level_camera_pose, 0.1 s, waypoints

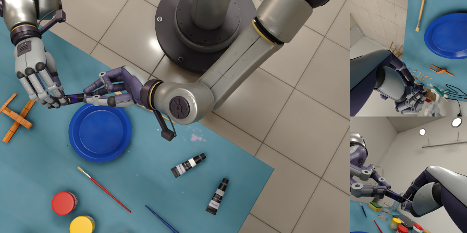R -261 745 166, 40 50 -77, 9 -86 -51, 2, tips 17 38 137, 23 57 138, 5 56 138, -12 52 132. L -191 749 175, -98 9 -17, 7 -66 -75, 7, tips 15 -37 137, 23 -62 138, 5 -59 137, -11 -27 74. Camera 1683, 0 99 17, 100 0 0
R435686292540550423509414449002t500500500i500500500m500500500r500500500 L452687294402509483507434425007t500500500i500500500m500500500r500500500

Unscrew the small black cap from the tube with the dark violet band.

R435686292540550423509414449000t502526490i499482492m500498498r501495497 L452687294402509484507436423000t503485496i499507497m500506497r500500497
